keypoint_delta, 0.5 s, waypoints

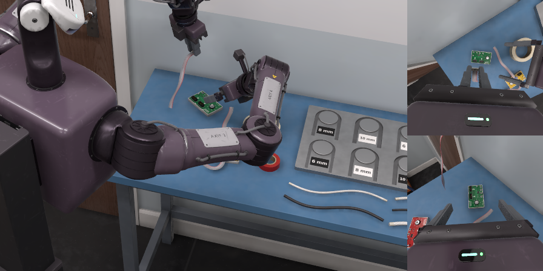R 88 1290 1549, -47 68 57, 77 0 64, 110. L 0 1190 1622, 19 97 16, 65 0 -76, 16. Base. Camera 1398, 2 69 72, 100 -2 0

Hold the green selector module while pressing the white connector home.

R499499499501501501501500501 L499499499490500513511500488 B500500500
